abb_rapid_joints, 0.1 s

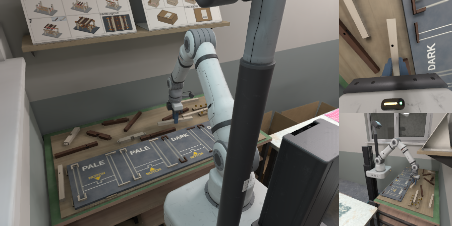R joints 13 43 97 0 39 -89, 613 -131 53, 1 0 -100, -97 25 -1, 17. Torso joints 498. Base. Camera -311 446 751, 74 -43 -51, -51 -86 -1
MoveAbsJ [13.3,42.8,97.3,0.0,39.5,-88.7], vmax, fine, tool0;
g_MoveTo 16.8;
Set_torso [498.0];
Set_base [0.0,0.0,0.0];

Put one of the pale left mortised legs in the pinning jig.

MoveAbsJ [9.1,39.9,101.0,0.0,39.2,-78.4], vmax, fine, tool0;
g_MoveTo 0.0;
Set_base [-0.2,0.0,0.0];
